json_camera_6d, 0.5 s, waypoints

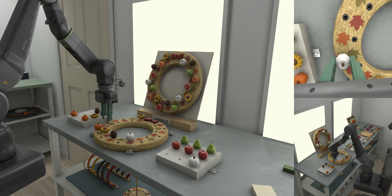R -182 87 1034, 0 97 23, 73 16 -67, 29. Base. Camera 384, 0 -97 -23
{"arm": {"position": [-0.182, 0.087, 1.034], "rotation": [0.688, -0.171, 0.706, 0.726, 0.156, -0.670], "gripper": 0.029}, "base": [0.000, 0.000, 0.000]}

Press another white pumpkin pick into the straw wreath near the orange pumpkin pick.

{"arm": {"position": [-0.183, 0.100, 1.038], "rotation": [0.687, -0.174, 0.705, 0.726, 0.156, -0.670], "gripper": 0.019}, "base": [0.000, 0.000, 0.000]}
